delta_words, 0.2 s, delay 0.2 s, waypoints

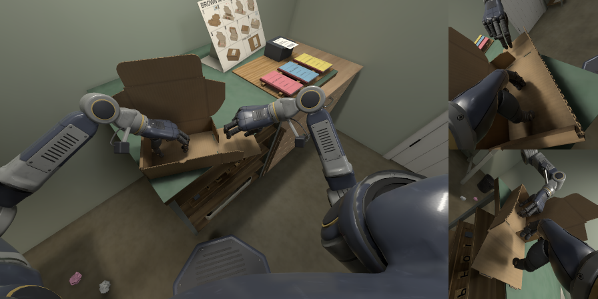R 48 434 376, -35 89 30, -93 -28 -24, 54, tips 15 12 124, 24 81 126, 7 82 126, -10 40 66, -22 39 60. L -173 461 324, 0 100 0, -94 0 -34, 61, tips 15 -7 124, 24 -85 125, 6 -82 124, -10 -40 63, -21 -39 57. Base. Head -14 54. Camera 1298, 0 81 58, 100 0 0

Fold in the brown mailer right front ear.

R right 65 down 3 near 58 tipnear 7 ccw 2 tipleft 1 open 1t499500500i500501500m500500500r500499499l500500500 L left 2 down 14 near 1 tipaway 0 close 15t500496500i500502500m500498500r500500498l501499497 B500500500 E501500
